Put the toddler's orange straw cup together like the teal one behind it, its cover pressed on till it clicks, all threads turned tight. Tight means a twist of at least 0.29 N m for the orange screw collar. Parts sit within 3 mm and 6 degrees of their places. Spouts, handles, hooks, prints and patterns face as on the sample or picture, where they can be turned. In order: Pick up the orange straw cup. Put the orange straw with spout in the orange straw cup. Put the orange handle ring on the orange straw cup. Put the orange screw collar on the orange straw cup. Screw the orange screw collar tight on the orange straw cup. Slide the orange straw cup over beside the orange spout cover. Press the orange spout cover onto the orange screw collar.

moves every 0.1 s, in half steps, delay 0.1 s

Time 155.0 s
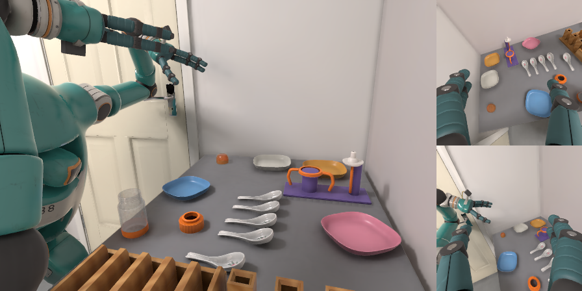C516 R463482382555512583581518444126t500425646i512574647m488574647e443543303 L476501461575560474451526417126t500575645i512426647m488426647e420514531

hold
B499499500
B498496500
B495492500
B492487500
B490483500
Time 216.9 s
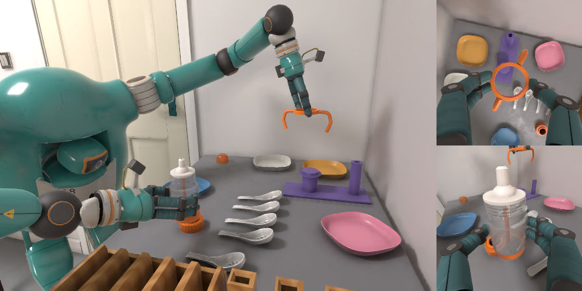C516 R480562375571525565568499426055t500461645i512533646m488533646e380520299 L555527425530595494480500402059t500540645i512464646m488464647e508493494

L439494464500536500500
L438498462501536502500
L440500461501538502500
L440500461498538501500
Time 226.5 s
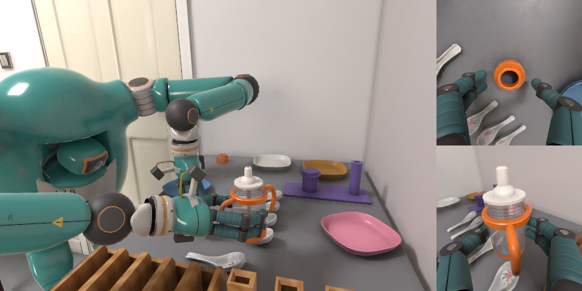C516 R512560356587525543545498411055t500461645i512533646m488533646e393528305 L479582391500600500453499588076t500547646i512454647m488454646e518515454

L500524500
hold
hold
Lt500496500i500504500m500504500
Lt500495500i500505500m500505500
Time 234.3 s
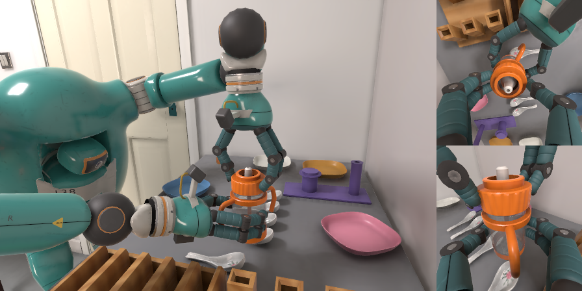C516 R512561356587525543545498411055t500461645i512533646m488533646e393528305 L510546357501600498422502562051t500534645i512465646m488466646e512501432

L500502500501610497500
L499504498501610497500
L501504497501608497500
L502504499501608497500e500502496
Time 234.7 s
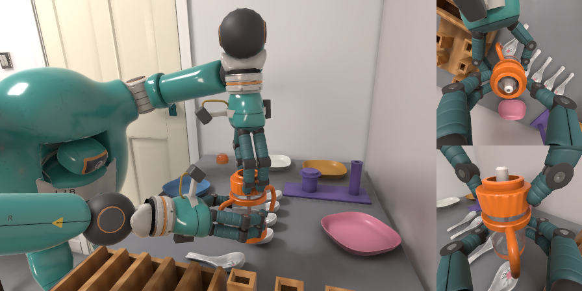C516 R512561356587525543545498411055t500461645i512532646m488533646e392528305 L510546357500600498493502600051t500534645i512465646m488466646e512502432

L500502500501610497500
L500502500501608497500
Rt500535490i500473493 L499504498501608497500
L499504498501608497500e500500500
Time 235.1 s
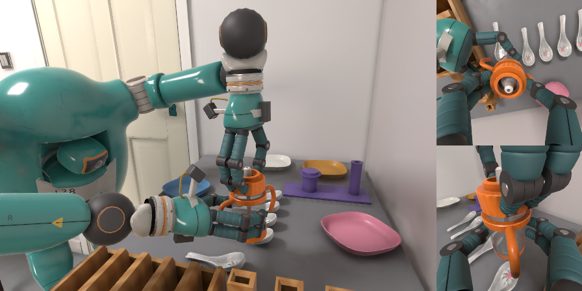C516 R512560356587525543545498411055t500461645i512532646m488533646e392528305 L510546357500600498568501573051t500534645i512465646m488466646e512503432

L498504501501610497500
L498502501501610497500
L500504500501608497500
L500504500501608497500
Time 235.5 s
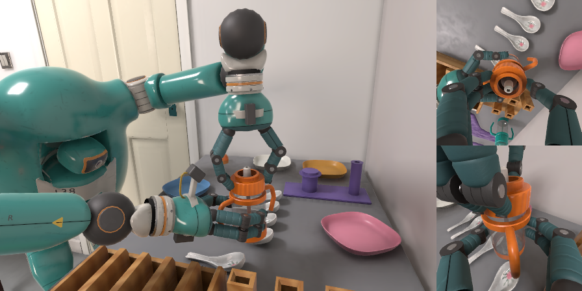C516 R512560356587525543545498411055t500461645i512532646m488533646e392528305 L510546357500600498600500500051t500534645i512465646m488466646e512504432

L498504501503610496500e500502500
L498504501503610496500
L500504500501608497500
L500504500501604497500
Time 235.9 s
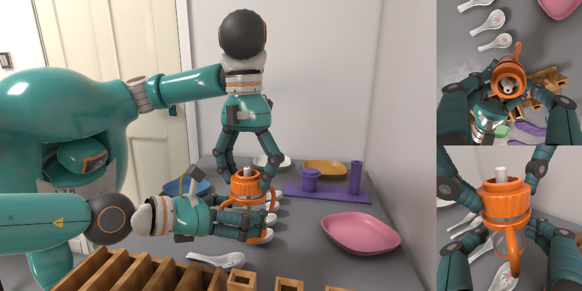C516 R512560356587525543545497411055t500461645i512532646m488533646e393528305 L510546357501600498568498427051t500534645i512466646m488466646e512505431

L500504500501584497500e501502502
L500504500502558499500
L498502501500530500500
L498500501
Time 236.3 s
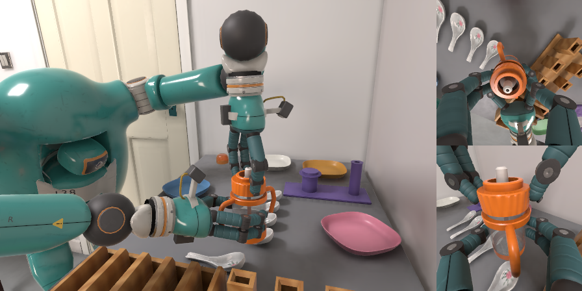C516 R512561356587525543545497411055t500461645i512532646m488533646e392529305 L510546357500600499519499402051t500534645i512465646m488466646e512505431

L501504502500502500500
L500504500
hold
hold
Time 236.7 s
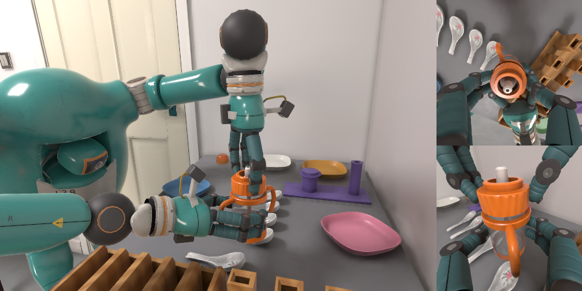C516 R512561356587525543545497411055t500461645i512532646m488533646e392528305 L510546357500600499517499401051t500534645i512466646m488466646e512505431

hold
L498502501t500483496i500515497m500514497
L498500501t500501500i500501500m500501500
L500498500t500501500i500499500m500499500
L500496500t500502500i500497500m500497500
Lt500502500i500496500m500496500
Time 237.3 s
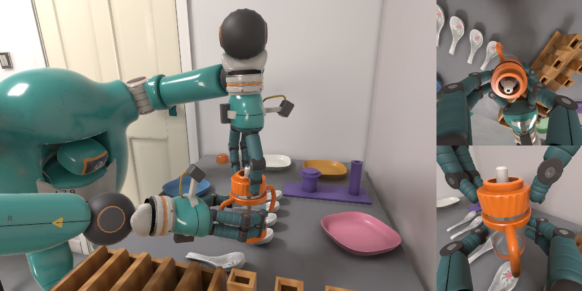C516 R512560356587525543545498411055t500461645i512532646m488533646e393528305 L510546357500600499517499401056t500537645i512464646m488465646e512505431

L500496500500496500500t500507500i500492500m500492500
L500496500498480501500t500508500m500492500
L500498500498456501500t500506500
L500500500498428501500e500494500
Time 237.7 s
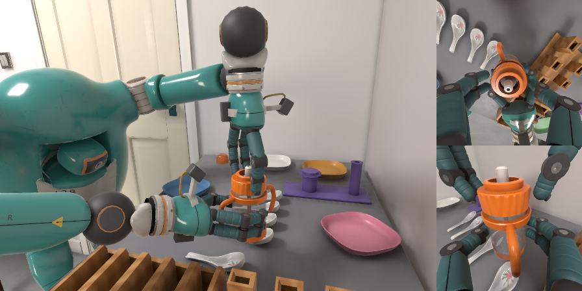C516 R512560356587525543545498411055t500461645i512533646m488533646e393528305 L510545357500600498523498403068t500543645i512458646m488458646e512505431

L500500500499404503500m500499501
L500500500499394503500
L500502500499392503500e499492498
L498500501499392503500
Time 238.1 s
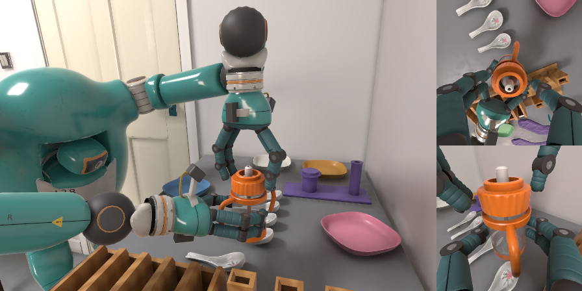C516 R512560356587525543545498411055t500461645i512533646m488533646e393528305 L510546357500600498584499446073t500546645i512456646m488455647e512504431

L500498500499392503500
L500502500499392503500
L500500500499392503500e500496500
L500500500499392503500
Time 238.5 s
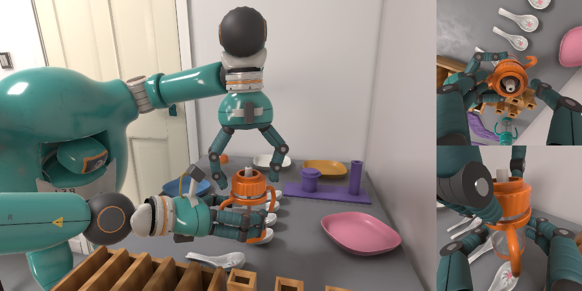C516 R512560356587525543545498411055t500461645i512533646m488533646e393527305 L510545357500600498599500514073t500546645i512456646m488456647e512504431

L500498500499392503500
L500498500499392503500e499492503
L500502500499390503500
L500500500499392503500
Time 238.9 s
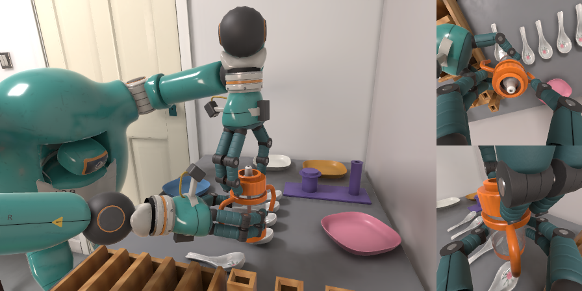C516 R512560356587525543545498411055t500461645i512533646m488533646e393528305 L510545357501600498549501587073t500546645i512456646m488456647e512502432

L501500502499392503500
L501500502499392503500e500492504
L500500500499392503500
L500500500499392503500
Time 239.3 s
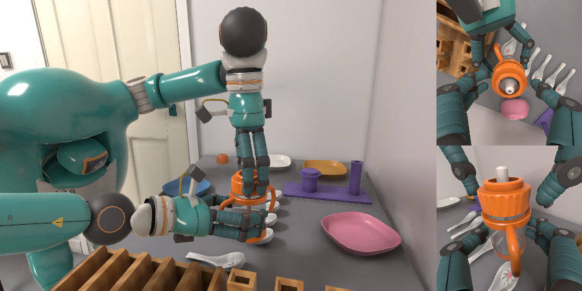C516 R512560356587525543545498411055t500461645i512533646m488533646e393528305 L510545357500600499479501598073t500546645i512456646m488456647e512502432

L500500500499392503500
L500500500498392501500e500490504
L500500500498392501500
L500498500497392504500
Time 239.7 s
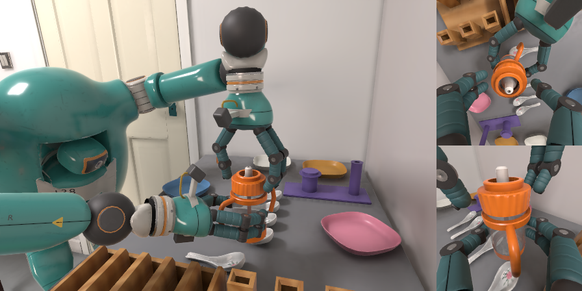C516 R512560356587525543545498411055t500461645i512533646m488533646e393528305 L510546357501600499414501551073t500546645i512456646m488456647e512501432

L500500500497392504500
L500500500499392503500e500492500
L500500500499392503500
L499500498499390503500
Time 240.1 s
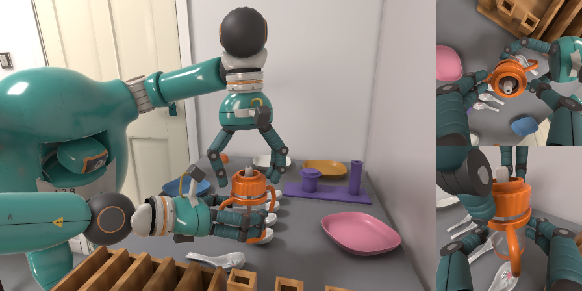C516 R512560356587525543545498411055t500461645i512533646m488533646e393527305 L510545357500600498407500463073t500546645i512456646m488456647e512499433

Re499500498 L500502500499396503500t500495501i500505501m500504500e498492501
L500500500499418503500m500505500
L498498501501442502500t500495500i500505500
L500500500500470500500t500495500i500505500m500505500
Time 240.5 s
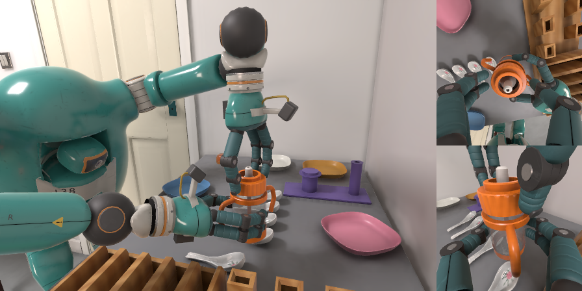C516 R512560356587525543545498411055t500461645i512533646m488533646e393527305 L510545357500600498452498412065t500542646i512460647m488459647e511498433

Lt500495500i500505500m500505500
Lt500495500i500505500m500505500
L500500500500500500500t500495500i500505500m500505500
Lt500499500i500501500m500501500
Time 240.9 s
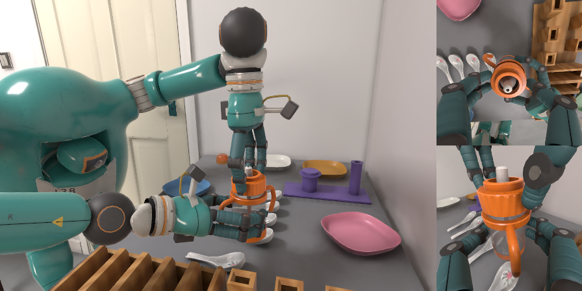C516 R512560356587525543545498411055t500461645i512533646m488533646e393527305 L510545357501600498459498409056t500537646i512464647m488464647e511498433

Lt500487497i500509498m500509498
Lt500474493i500519496m500519496
Lt500465488i500527493m500527493
hold
Lt500466487i500528492m500528492
L498500501500504500500
L498500501500520500500t500466488
L500500500500542500500
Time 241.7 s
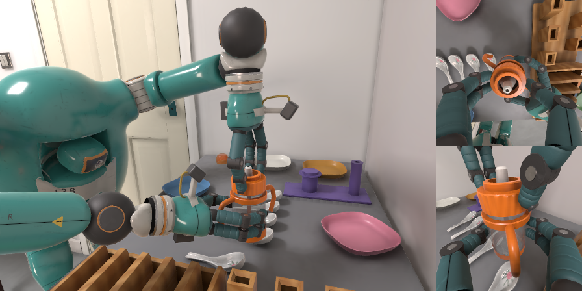C516 R512560356587525543545498411055t500461645i512532646m488533646e393527305 L510546357501600498457498410052t500534645i512465646m488465647e511498433

L500500500502572499500
L500500500501598497500e498500501
L500500500501606497500
L500500500501608497500
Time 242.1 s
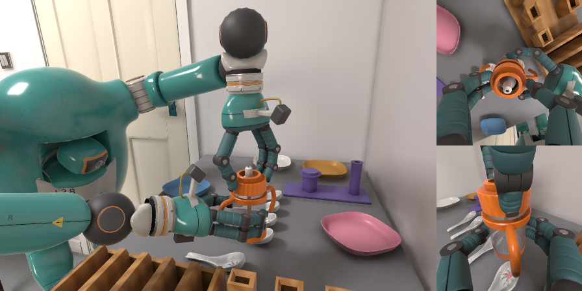C516 R512560356587525543545498411055t500461645i512533646m488533646e393528305 L510546357500600498409499458052t500534645i512465646m488465647e512499432

L500500500501610497500
L500500500501610497500
L500500500501608497500e502500499
L500500500501608497500
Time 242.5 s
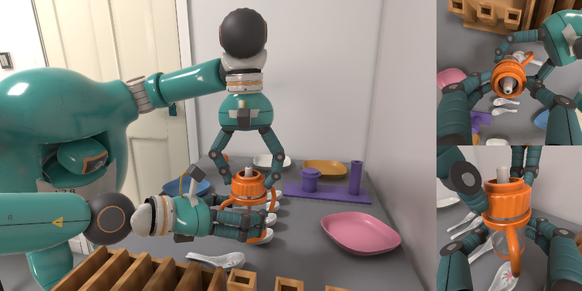C516 R512560356587525543545498411055t500461645i512533646m488533646e393528305 L510546357500600498407501538052t500534645i512465646m488465647e512501432

L500500500501610497500
L500502500501610497500
L502500499501610497500e500502500
L500500500501608497500
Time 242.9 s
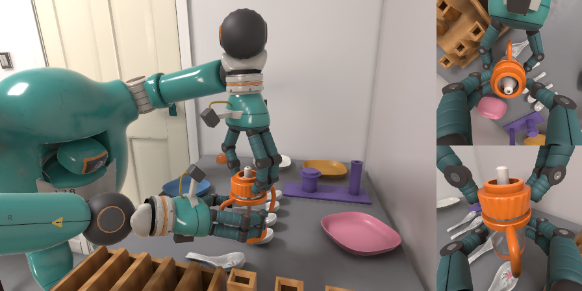C516 R512560356587525543545498411055t500461645i512533646m488533646e392528305 L510546357500600498455501589052t500534645i512465646m488465647e512502432

L500500500501608497500
L500502500501608497500
L499500498501610497500e500502500
L499500498501610497500
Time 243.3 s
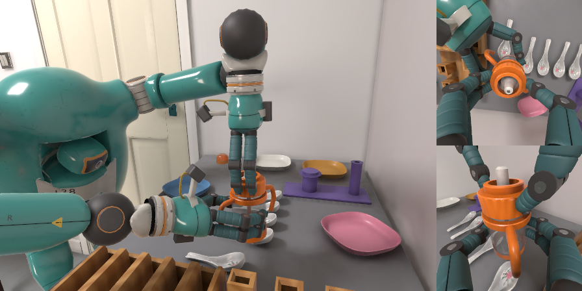C516 R512560356587525543545498411055t500461645i512533646m488533646e392528305 L510546357500600499534501594052t500534645i512465646m488465647e512503432

L499500498499610498500
L500498500499608498500e501500502
L500500500501608497500
L497500499501608497500
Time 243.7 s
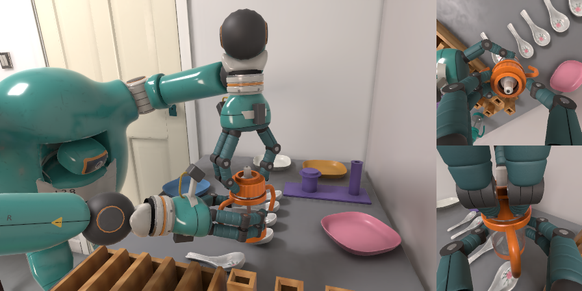C516 R511560356587525543545498411055t500461645i512532646m488533646e392528305 L510546357500600498592500538052t500534645i512465646m488465647e512503432

L497504499501610497500
L500502500501608497500e501502502
L500500500501608497500
L500500500501608497500
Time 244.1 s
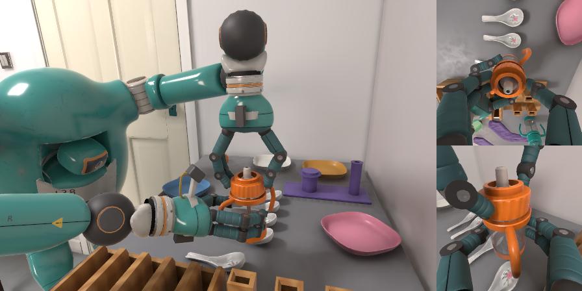C516 R511561356587525543545498411055t500461645i512532646m488533646e392528305 L510547357501600499591499459052t500534645i512465646m488465647e512504431

L498500501501610497500e500498500
L498502501501604497500
L500500500499584498500
L500502500500558500500
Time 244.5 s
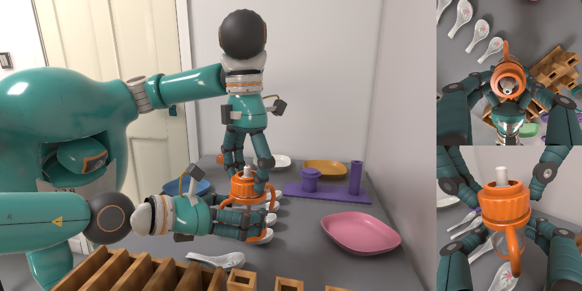C516 R511560356587525543545497411055t500461645i512532646m488533646e392528305 L510546357501600498535498407052t500534645i512465646m488465646e512504431

L500500500500530500500
hold
hold
Ri500473491m500474492
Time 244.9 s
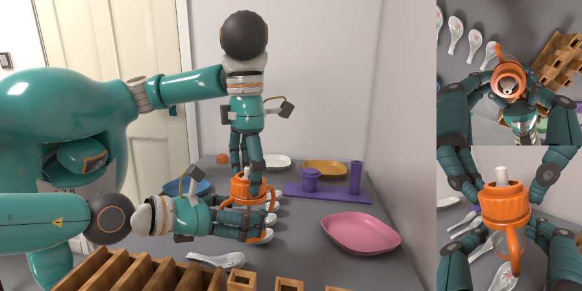C516 R512560356587525543545498411055t500461645i512532646m488533646e392528305 L510547357500600498517498401052t500534645i512465646m488465646e512505431

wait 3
Lt500482496i500515497m500514497
Lt500499500i500501500m500501500
Lt500501500i500499500m500499500
Lt500502500i500497500m500497500
Lt500502500i500496500m500496500
Lt500507500i500492500m500492500
Lt500509500
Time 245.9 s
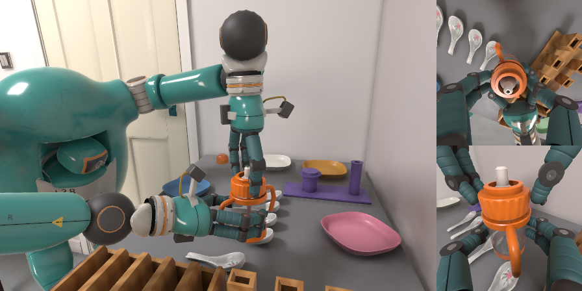C516 R512560356587525543545498411055t500461645i512532646m488533646e393528305 L510547357500600498517498401060t500539645i512461646m488461647e512505431

Lt500506500
hold
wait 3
L500498500
hold
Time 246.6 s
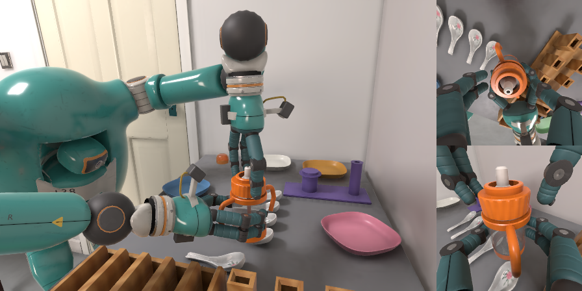C516 R512560356587525543545498411055t500461645i512532646m488533646e393528305 L510547357500600498517498401073t500546645i512456646m488456647e512505431

L500498500500486500500
L500500500500460500500
L498500501500430500500
L498500501499406503500e500494500
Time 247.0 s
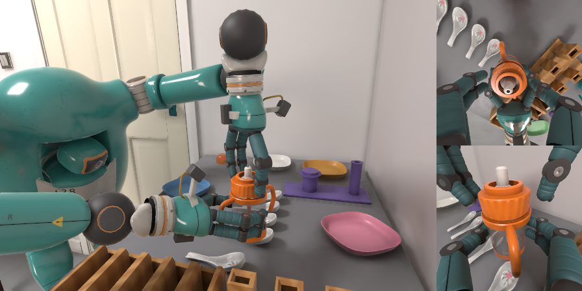C516 R512560356587525543545498411055t500461645i512532646m488533646e393528305 L510546357500600498537498407073t500546645i512456646m488456647e512505431

L500500500499394503500
L502500499499390503500
L500500500499390503500e500496504
L500500500499390503500
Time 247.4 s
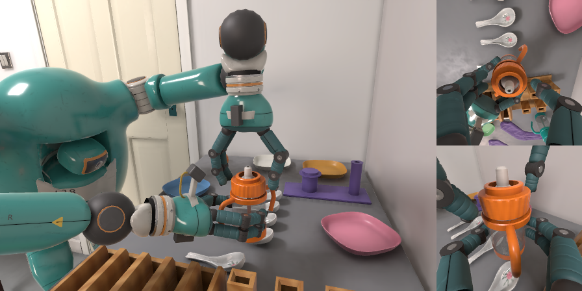C516 R512560356587525543545498411055t500461645i512532646m488533646e393528305 L510546357500600498592499461073t500546645i512456646m488456647e512505431

L500500500499390503500
L500500500499390503500e500496504
L500500500499390503500
L500498500499390503500
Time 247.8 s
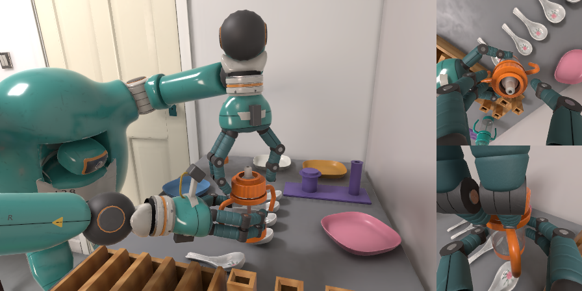C516 R512560356587525543545498411055t500461645i512532646m488533646e393528305 L510546357500600498591500542073t500546645i512456646m488456647e512504431

L500500500499390503500e500496504
L500502500499390503500
L500500500499390503500
L500500500499388503500e499490503
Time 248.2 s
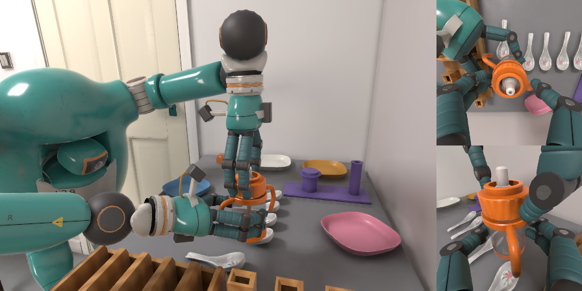C516 R512560356587525543545498411055t500461645i512532646m488533646e393528305 L510546357500600498530501595073t500546645i512456646m488456647e512503432

L500500500499388503500
L500498500498390501500
L500502500499390503500
L500500500499390503500
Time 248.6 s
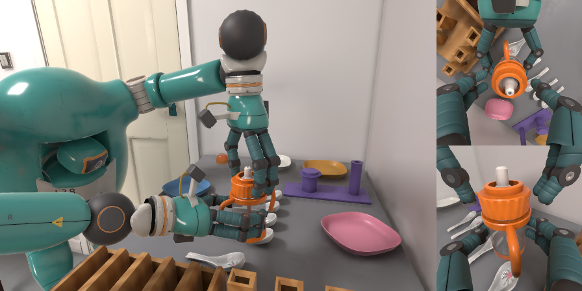C516 R512560356587525543545498411055t500461645i512532646m488533646e393528305 L510546357501600498449502586073t500546645i512456646m488456647e512502432

L500500500499390503500e500490504
L500500500499390503500
L501498502499390503500
L500500500499388503500
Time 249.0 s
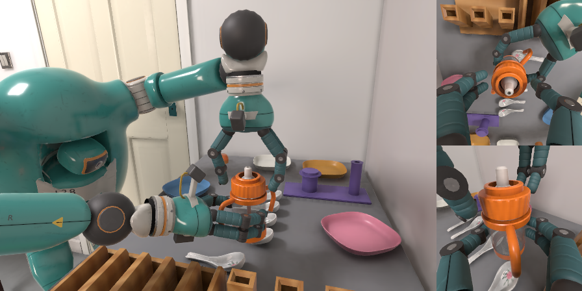C516 R512560356587525543545498411055t500461645i512532646m488533646e393528305 L510546357500600498400500510073t500546645i512456646m488456647e512500432

L500500500498400501500t500495500i500505500m500505500e501494502
L500500500498418501500
L500500500498444501500t500495500i500505500m500505500
L500502500501474502500t500495500i500505500m500505500
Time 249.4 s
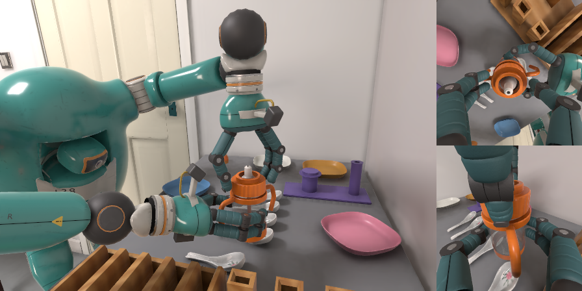C516 R512560356587525543545498411055t500461645i512532646m488533646e393527305 L510546357501600498412500453065t500542645i512460646m488459647e512500433

L500500500t500495500i500505500m500505500
Lt500495500i500505500m500505500
Lt500495500i500505500m500505500
Lt500499500i500501500m500501500
L500502500t500487498i500509499m500510499
